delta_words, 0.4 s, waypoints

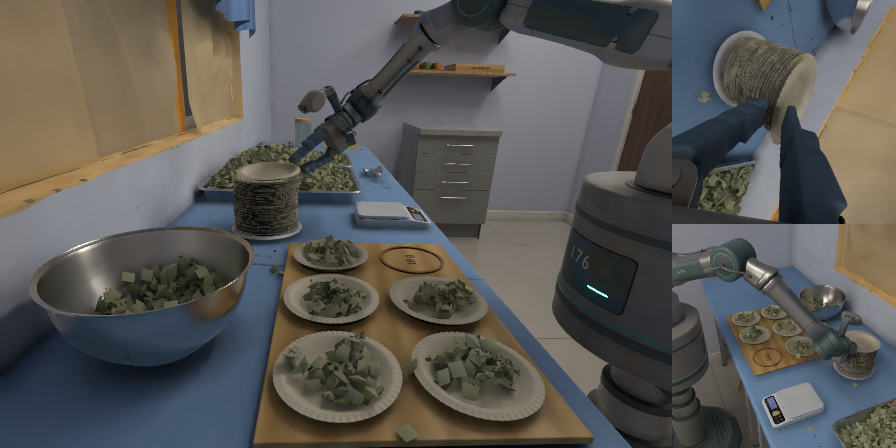R -96 169 958, -69 56 -46, -46 -83 -31, 22. Base. Camera 342, 1 33 94, 100 -3 0

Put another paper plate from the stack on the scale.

R left 15 up 5 near 12 tipaway 0 B500500500
